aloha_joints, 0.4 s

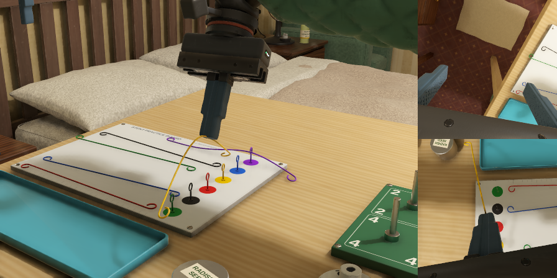R joints 94 22 -85 93 122 -104 -105, 683 51 104, -49 -1 -87, -3 100 1, 0. L joints 123 61 -110 92 105 -99 29, 781 493 215, 0 0 -100, 0 -100 0, 110. Torso joints 448. Camera 108 -215 329, 85 39 -35, 42 -91 0
[2.143, 1.065, -1.914, 1.601, 1.838, -1.720, 0.510, 1.00, 1.643, 0.385, -1.486, 1.631, 2.130, -1.819, -1.829, 0.00, 0.448]

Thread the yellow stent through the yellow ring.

[2.142, 1.064, -1.914, 1.600, 1.838, -1.720, 0.508, 1.00, 1.685, 0.384, -1.548, 1.624, 2.147, -1.822, -1.939, 0.00, 0.447]
